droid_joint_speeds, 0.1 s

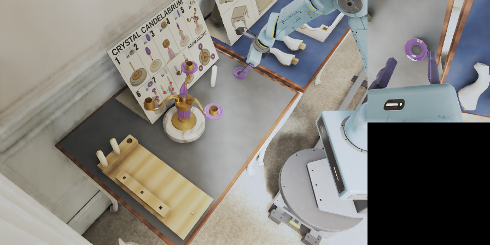R joints 19 33 -29 120 66 29 84, 456 -307 52, 38 -12 -92, -33 -94 -1, 72. Torso joints 425. Camera 708 526 878, 0 -55 -84, -100 1 -1

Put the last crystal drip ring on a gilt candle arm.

[0.12, 0.15, 0.19, 0.03, 0.48, -0.13, -0.40, 0.00, 0.000]
